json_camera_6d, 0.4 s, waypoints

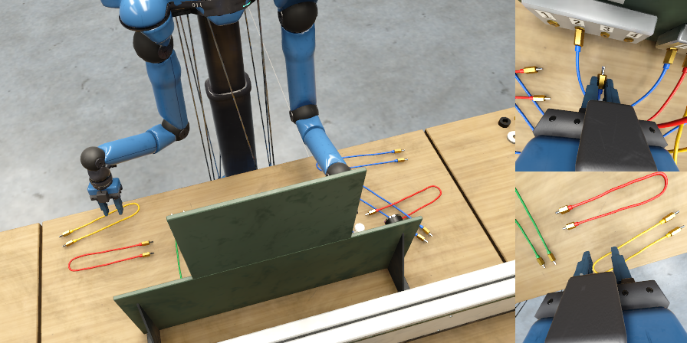R -485 131 1579, 8 76 64, -100 9 1, 37. L 276 192 1536, 14 82 56, -97 24 -10, 16. Base. Camera 1473, -6 -57 -82
{"right": {"position": [-0.485, 0.131, 1.579], "rotation": [0.057, 0.642, -0.764, -0.995, 0.095, 0.005], "gripper": 0.037}, "left": {"position": [0.276, 0.192, 1.536], "rotation": [0.214, 0.528, -0.822, -0.967, 0.236, -0.100], "gripper": 0.016}, "base": [0.000, 0.000, 0.000]}

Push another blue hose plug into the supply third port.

{"right": {"position": [-0.485, 0.130, 1.579], "rotation": [0.057, 0.642, -0.765, -0.995, 0.095, 0.005], "gripper": 0.037}, "left": {"position": [0.285, 0.229, 1.533], "rotation": [0.215, 0.524, -0.824, -0.966, 0.238, -0.101], "gripper": 0.000}, "base": [0.000, 0.000, 0.000]}
